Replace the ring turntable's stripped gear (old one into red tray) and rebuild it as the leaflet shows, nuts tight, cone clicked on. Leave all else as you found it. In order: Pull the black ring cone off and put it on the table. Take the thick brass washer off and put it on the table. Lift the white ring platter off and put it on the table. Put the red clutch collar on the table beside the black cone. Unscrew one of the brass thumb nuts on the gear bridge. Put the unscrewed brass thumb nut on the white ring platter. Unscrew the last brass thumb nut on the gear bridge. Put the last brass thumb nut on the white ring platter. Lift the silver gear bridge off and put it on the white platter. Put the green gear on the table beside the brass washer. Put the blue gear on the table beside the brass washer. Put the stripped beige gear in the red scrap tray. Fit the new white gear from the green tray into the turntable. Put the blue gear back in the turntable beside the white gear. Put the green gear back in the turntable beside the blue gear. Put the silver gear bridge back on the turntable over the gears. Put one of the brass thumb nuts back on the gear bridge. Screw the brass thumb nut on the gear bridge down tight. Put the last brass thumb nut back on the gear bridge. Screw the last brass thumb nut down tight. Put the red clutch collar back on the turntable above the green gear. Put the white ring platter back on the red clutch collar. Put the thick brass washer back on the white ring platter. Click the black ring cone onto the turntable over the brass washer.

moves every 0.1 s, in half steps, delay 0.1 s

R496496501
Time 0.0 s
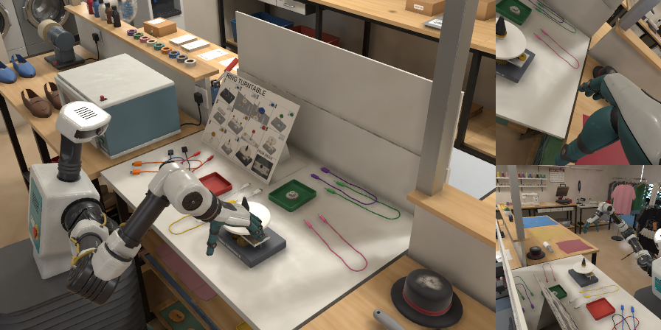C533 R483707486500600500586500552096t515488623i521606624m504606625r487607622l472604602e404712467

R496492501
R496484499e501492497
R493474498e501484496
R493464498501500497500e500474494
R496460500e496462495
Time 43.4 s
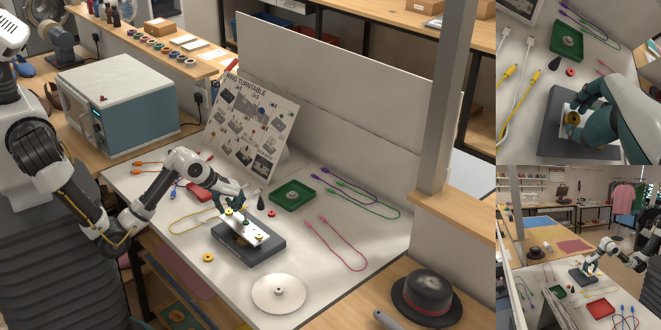C533 R475750573500600500593500537021t515528624i524564626m506565625r490540566l479539560e392745539

Rt500499500i500494500m500501500
Rt500503499i499498499m500499499
Rt501509497i499496498m500496498r500500498l500500498
Rt501515496i498494497m500493498r500500497
Rt501510498i499495499m500495499l501500497
R498498502500478500500i499495499r500500497l501501497
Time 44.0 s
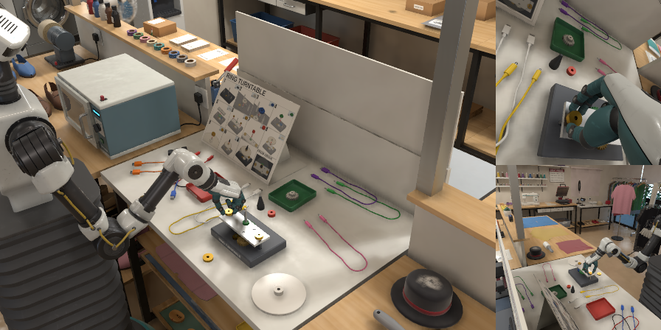C533 R475751573500600500593500537018t515530624i524561625m506564625r490540564l479539558e391745538

R498498502500440500500t501508498r500500497
R498498500500412500500t500510497i499495498r500500497l500500498
R498498500500400500500t500512497i499494498r500500497l500500498
R498498502502396502500t499513496m500495498l500500498
R498498502502394502500r500501497l500501498
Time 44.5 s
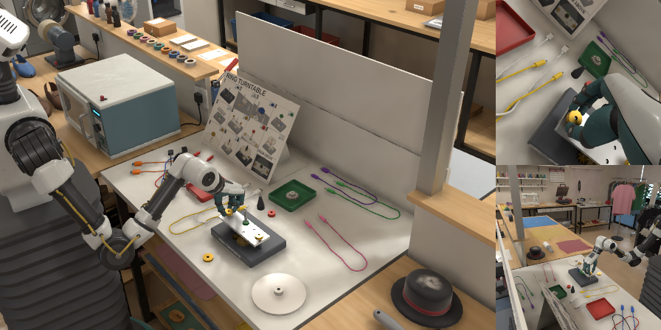C533 R475751573500600499561501579017t516530624i524561626m506563625r490540560l479540554e401741521

R500498502502394502500i499493498l500501498
R500496502502396500500
R500496502502410500500t499507498i499496499m500497499
R500496504502440500500t500501500i499500500m500499500r500500501l500499501
R500496504502472500500t500498500i500502500m500502500
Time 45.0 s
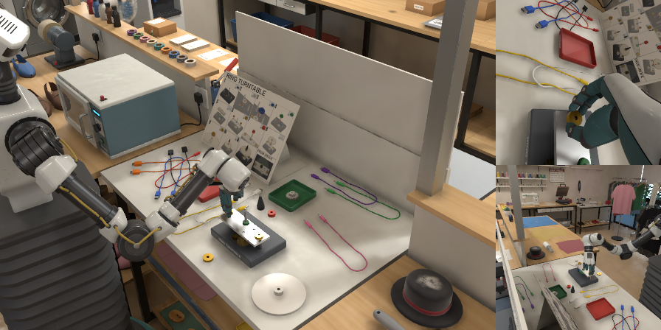C533 R475751573500600500470500595017t516530624i524561626m506563625r490541557l478541552e418730523

R498498502500502500500t499497500i500504500m500505500
R498498502500534500500t499496500i500504500m500505500
R498498502500576500500m500503500
R496496502500604500500t500499500i500503500
R496496502500616500500t499500500i500504500r500499504l501500502
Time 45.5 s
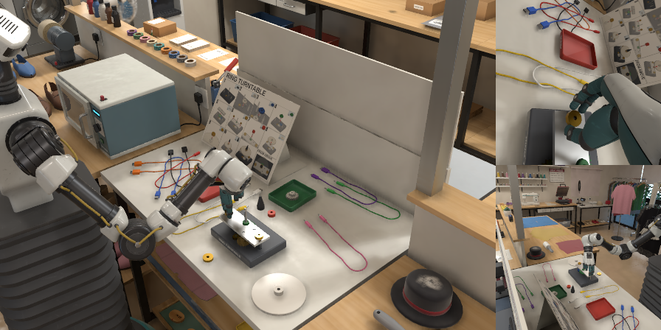C533 R476751573500600500489500599027t516525624i524565626m506568625r490541558l478540553e414732518

R496496504500612498500
R498496504500608498500l500499505
R500496504498602498500m500501500r500500502
R500498502498602500500r500500502l500500504
R498498502498600500500r500500502
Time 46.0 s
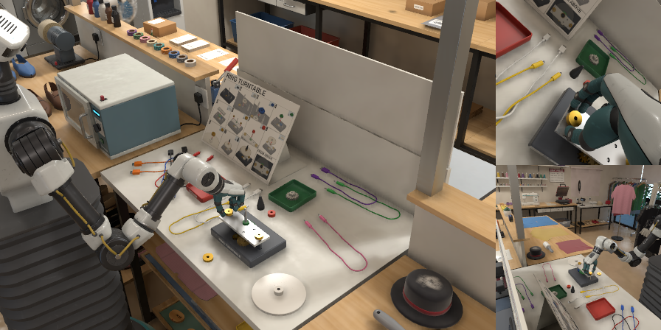C533 R476751573500600501576500565029t516525624i524569626m506568625r490540562l478539557e397743527

R498498500498604500500t499505500i500493499m500496500r500501503
R498498500496610500500
R496496502496592500500i500494500
R496496504496552498500t500499500m500496500
R498496502t501499500i500501500m500496500
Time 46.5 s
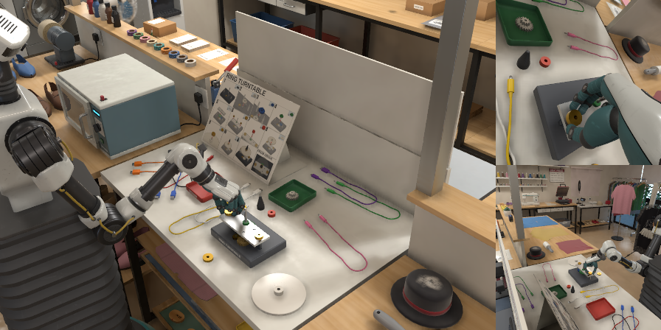C533 R475751573500600501598501481021t514528625i524564625m506565625r490541566l479539559e387744554

Rt501503499i499498499m499500500
Rt501510498i499495499m500499499r500500499l500500499
R496498502500496500500i499495499m500499499r500500497l501500497
R498498502500460500500t500507498i500496499
R498498502500416502500t501508498i499495499m500497499r500500497
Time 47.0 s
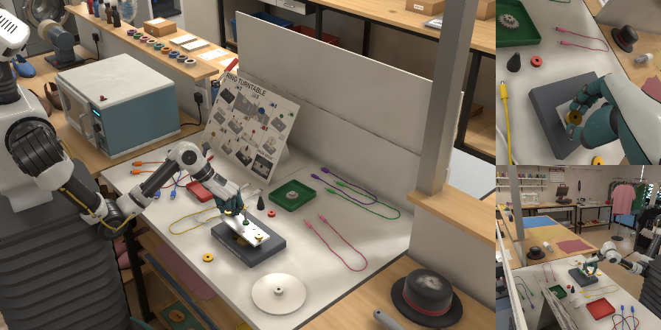C533 R475751573500600500597500475019t515529624i524563626m506564625r490541565l479539558e387743556

R498496502500396500500t501510498r499500497l500500498
R498496502502396500500t501511497i499494498l500500498
R498496502502398500500t501513497m500496499r500500497l500500498
R498496502500398500500t501514496i499493497m500496498r500501497l501501498
R498496504502398500500i499493498l500501498
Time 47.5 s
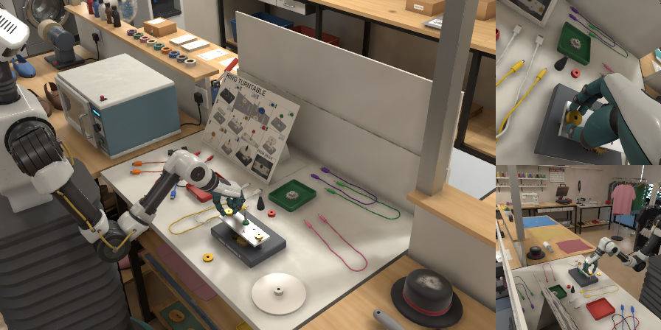C533 R475751573500600499579500561018t515529624i524563625m506563625r490540560l479539554e397743526

R498496504502394502500r500501497l500501498
R498496502502390502500l500501498
R498496502502386502500
R498496504502386502500t501511497i499494498m500497499r500501499
R498496504502414502500t500504499i500498499m500499499
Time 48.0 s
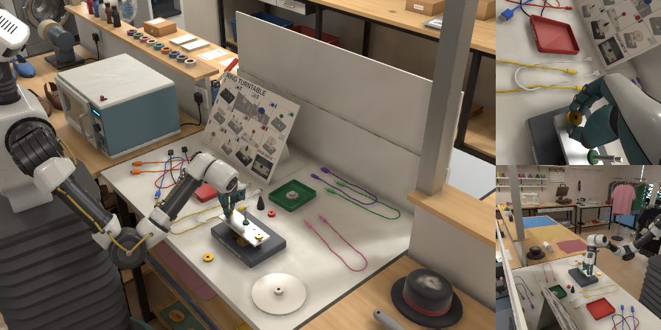C533 R475751572500600499503501600018t514530624i524562625m506563624r490541557l479541552e412733517

R498496504502450500500t500499500i500501500m500501500r500500501l500499501
R498496502502488500500t500498500i500503500m500504500
R496496502500516500500t500497500i500504500m500505501
R496496500500558500500m500503500
R498498500498596500500t500499500
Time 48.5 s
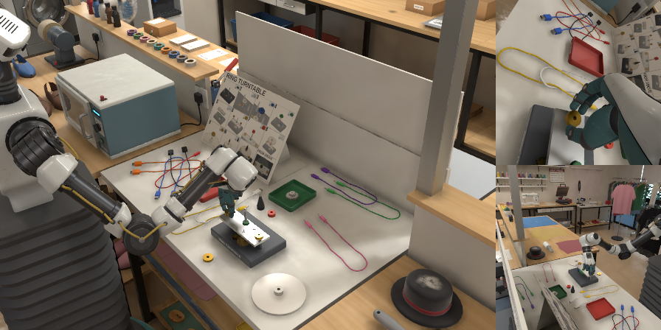C533 R475751573500600500468500595025t514526624i524565625m506566624r490542558l478540552e418730523

R496498500500612498500
R496496504500614498500i500502500m500501501r500499502l500500502
R498496504500612498500r500499504
R500496504500606498500m500501501l501499505
R498498502498602498500
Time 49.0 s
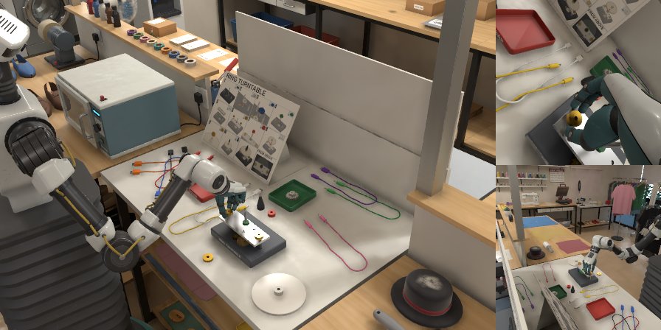C533 R475751573499600500556500583028t514525624i524568625m506568625r490541560l478540554e402740520

R498498500498600500500t501500500r500500502l501499504
R498498500498602500500t501506500i500496500m500495500r500500504l500500503
R498498500498608500500l500500502
R498498502496608500500i500496500m500495500
R498496502496574498500t500499500i500496500m500495500
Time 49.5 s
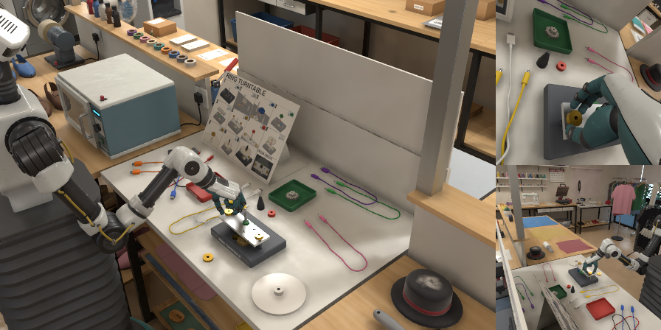C533 R475751573499600502600501506022t515528625i524566625m506565625r491540565l479539559e388745548

R498496502496532498500i500496500m500499499
Ri500495500
R496496500t500502500i499500500m500497499
Rt501508498i499498499m500495499l500500499
Rt501512497i499496498m500493498r500500497l500500497
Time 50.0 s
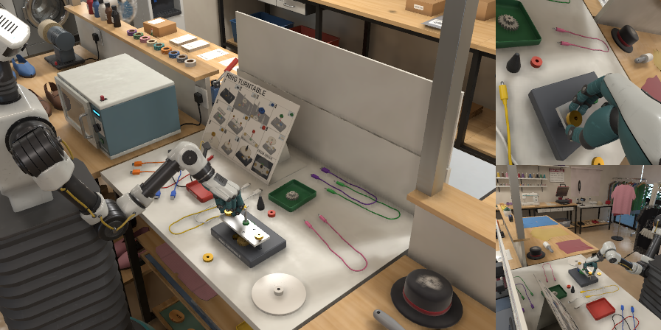C533 R476751573500600500597500474021t515528625i524563626m506564625r490540565l479539560e387743556

R496496502500496500500l501500497
R498496502500460500500
R498496502500418502500i499495499r499500497l501501498
R496496502502396500500l500500498
R496496502502396500500m499493498r500500497l500500498
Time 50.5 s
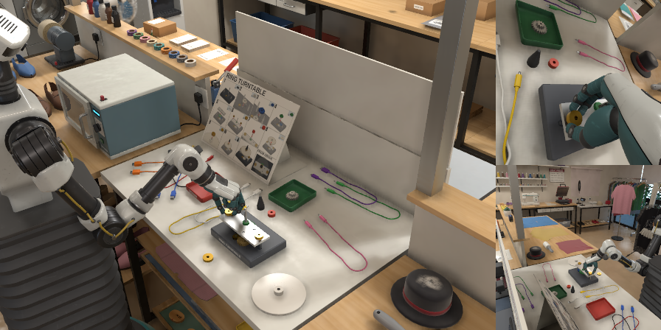C533 R476751573500600499599500512018t515529624i524562625m506563625r490540562l479540556e388745550

R496496502502400500500t500512497m499493497r500501497l500500498
R498496502500400500500t500513496i499494498m500492497l500501498
R498496502502400500500t500514496r500501497l500501498
R498496502502394502500l500501498
R498496502502390502500r500501498
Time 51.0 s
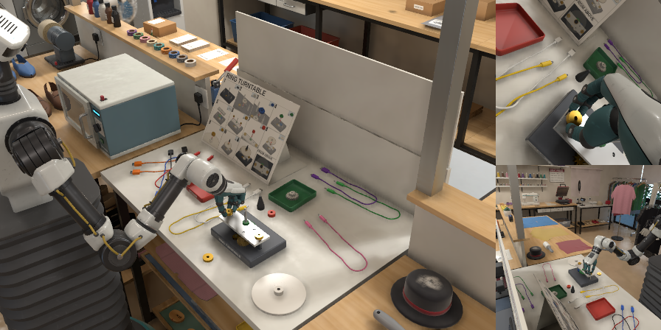C533 R475751573501600499551500586017t516529624i524561625m506562625r490541558l478540553e401741521

R498496502502386502500t499514496l500501499
R498496502502386502500t499511497i499496499m500494498
R498496502502414502500t500504499i500499499m500498499
R498496502502452500500t500499500i500501500m500501500r500499501l500499501
R498496502500488500500t500497500i500503500m500503500
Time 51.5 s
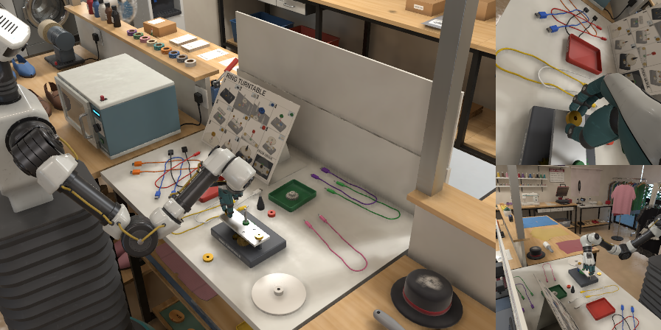C533 R475751573500600500467500594019t516528624i524561625m506562625r490542556l478542551e417730522

R498496502500516500500t499496500i500505500m500505500
R498496500500556500500i500504500
R496498500498594500500
R496498500500612500500t499500500i500502500m500502500r500500503l501499502
R496496504500616498500r500500504l501499504
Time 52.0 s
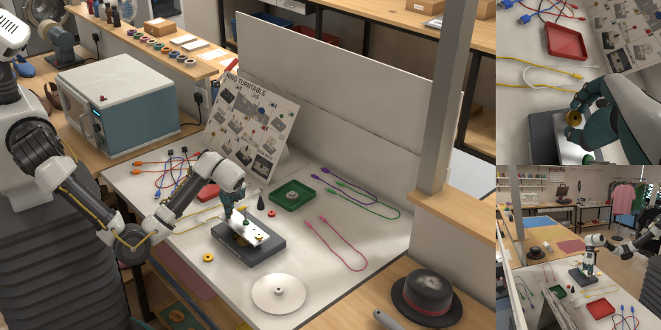C533 R475751573499600500519501598028t516524624i524567625m506568625r490541558l478540553e409735516

R498496504500612498500i500502500r500499503l501499503
R498496504500606498500r499501504
R498498502498600498500r500501504l500500502
R498498500498600500500
R498498500498602500500t500506500i500496500m500495500r500499503l500500504
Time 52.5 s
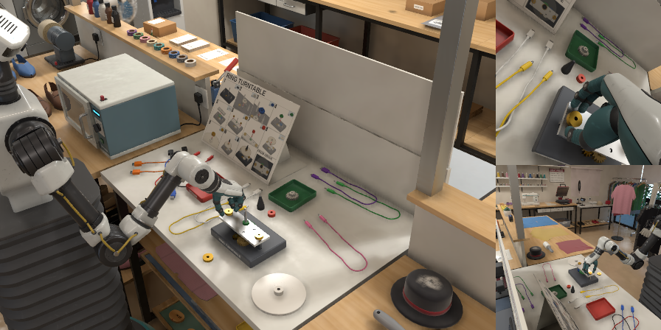C533 R475751573500600501591500542029t515524625i524569625m506569625r490541564l478539557e393745535

R498498500496608500500
R498498502496606500500m500495500
R498498504496574500500t500500499i500496500m500495500
Rm500499500
R498498502498506500500t500499500i500496501
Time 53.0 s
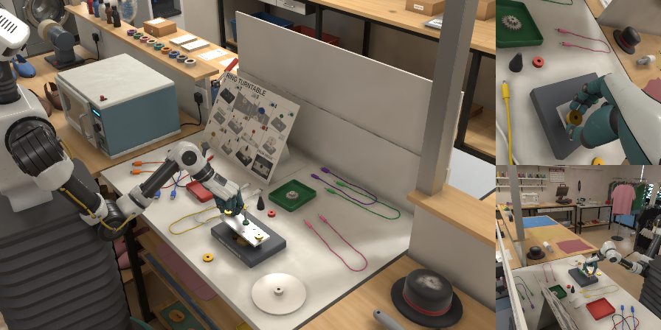C533 R475751573500600501597500474021t515528624i524563625m507564626r490540566l478539560e387743556

Ri500496500m500500499
R496496502t500499500i500495500
Rt500503499i499498499m500498499
R496496502500494500500t501507499i499496499m500496499r500500498l501500498
R496498500500458500500t501509498m500495498r500500497l501500497
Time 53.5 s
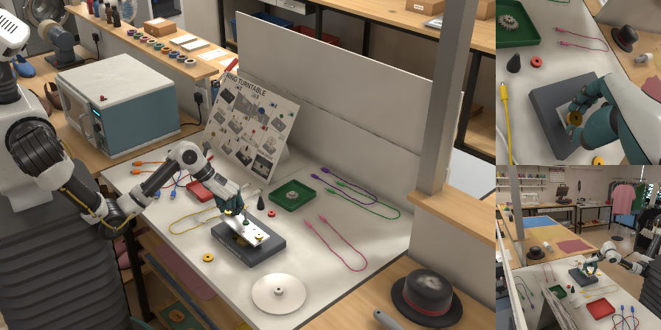C533 R476751573500600500597500474020t515528624i524561626m507564625r490540566l478539560e387743557

R496496500500418500500t501509498i499494498m500494498
R496496500500398500500t500509498i499494498r500500497l501500497
R498496500500396500500t500510497i498493497m499494498r500500497
R498496502500398500500t500512497m499494498l501500498
R498496502502398500500t500513496i498493498r500500497l500500498
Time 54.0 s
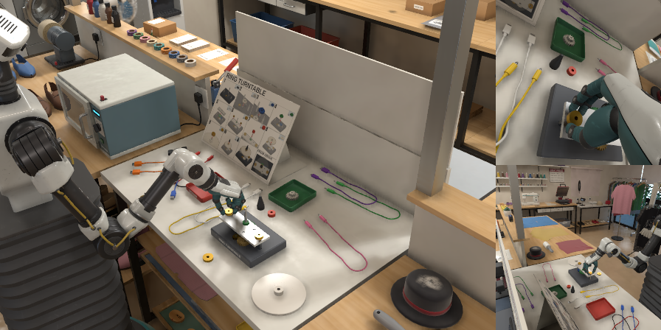C533 R475751573500600499584500554017t516529624i524560625m506562625r490540561l479539555e394745533

R498496500502398502500i499493498l500500498
R498496500502394502500r500501497l500500498
R498496500502388500500l500501498
R500496500502384500500
R500496502502386502500t499510497i499494498m500495498r500501499
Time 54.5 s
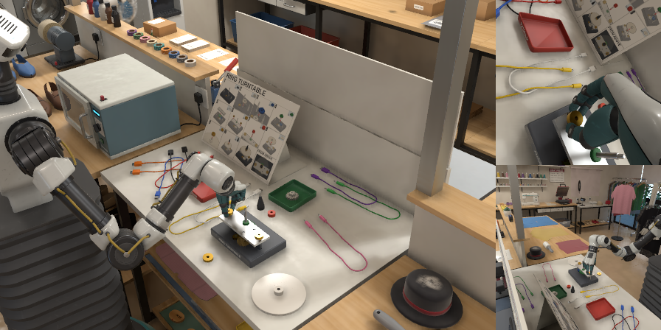C533 R475751573500600499514501599017t516530624i524560625m506562625r490541558l479540552e408736516

R500494502502414502500t499504499i500498499m500498499r499500500
R500494502502450500500t500499500i500501500m500501500r500499501l500499501
R500496502502486500500t500498500i500503500m500504500r500499501
R498496502500514500500t499496500i500505500m500505500
R498496502500556500500
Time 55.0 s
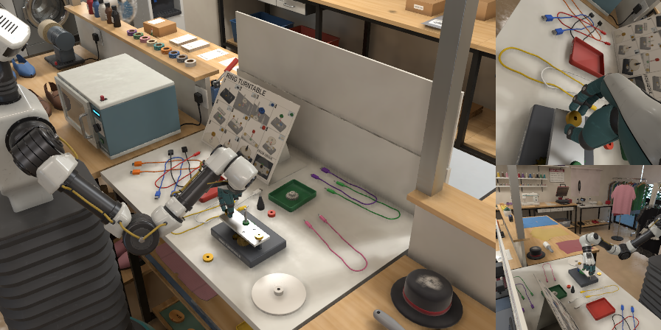C533 R475751573500600500465500594022t517527624i524562625m506565625r490540558l478539553e418729523

R498496502498594500500
R496498500500614500500t499500500i500504500m500501500r500500501l501500501
R496496502500614498500r500500503l500500502
R498496502500610498500m500501500r500499504
R500496504500606498500l500500504
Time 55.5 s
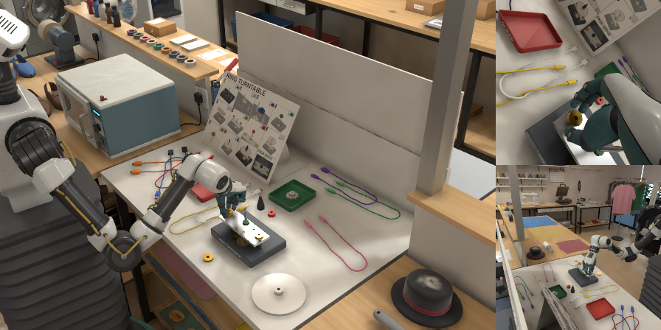C533 R475750573499600500548500588029t515525624i524569625m506568625r490540560l478539554e406738516

R500498502498602498500r500500502
R498498502498602500500r500500502
R498498502498602500500t500504500i499495500m500496500r500501504l501500502
R498498502498606500500
R498498502496606500500t500504500i500495500m500496500
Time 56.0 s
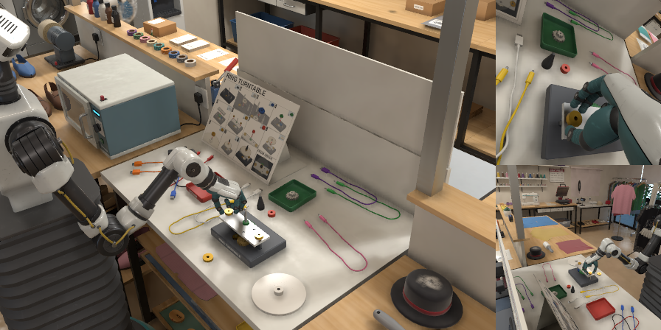C533 R476750573500600502600500505023t515527624i524565625m506566625r490540566l479539559e388745548

R496498502496572500500t500504500i500495500m500496500l500500501
R498496502496530500500t500499500i500495500m500496500
Rt500501500i500499500m501500500
Rt501507499i499498499m500498499r500500498l500500499
R496498502t502514496i499496498m500496498r500500497l500500497
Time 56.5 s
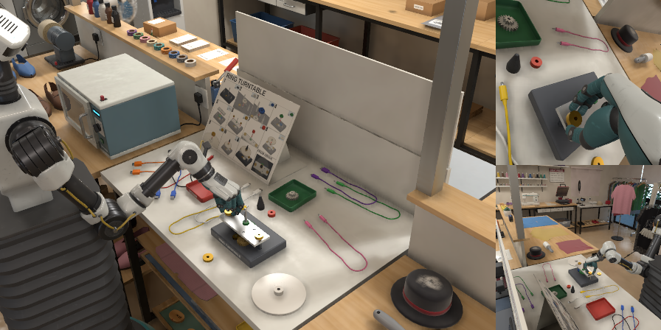C533 R476750573500600500596500474021t515527625i524562626m506564625r490540566l479539560e387743557

R496498502500500500500t502515496i499494498m500494498l501500497
R498498502500496500500r500500497
R498498500500460500500t501514497i499492498m500493498r500500497l501501497
R498496502500416500500t501514496
R498496502500396500500r500500497l500500498
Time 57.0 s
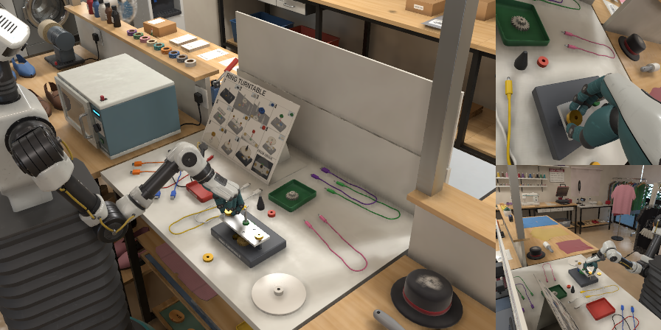C533 R475751573500600500600500492018t515530624i524563625m507563625r491540562l479540555e387744554

R498496502502396500500r500500497l500500498
R498498502502400500500
R498496504502398500500r499501497l500501498
R498496504502398502500
R498498504502396502500
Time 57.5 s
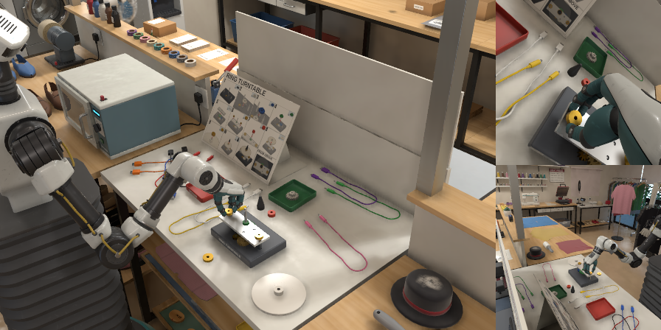C533 R475750573500600499566500575018t515529624i524562625m506562625r490540558l479541552e398743526

R498498502502390502500r500501499l500501499
R498496502502384502500
R498496502502386502500t501512496i499494498m500496498
R498496504502414500500t500505499i500498499m500498499
R498496504502452500500t500499500i500501500m500501500r500499500l500499501
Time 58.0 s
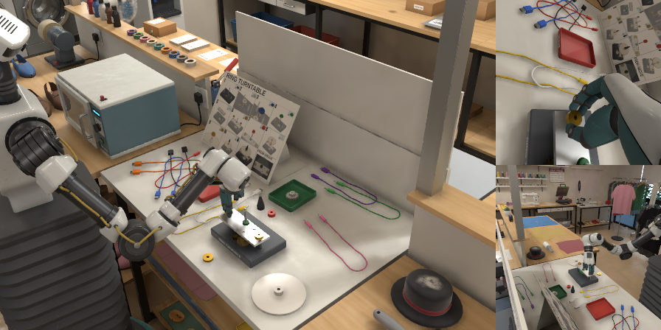C533 R476751573500600500470500596019t516528624i524562625m506562625r490541557l478542551e418730522

R496496502502488500500t499497500i500503500m500504500
R496496502500516500500t499496500i500505500m500506500
R496498500498558500500
R498498500498594500500i500503500
R498498500500612498500t499500500i500502500r500500502l501500501
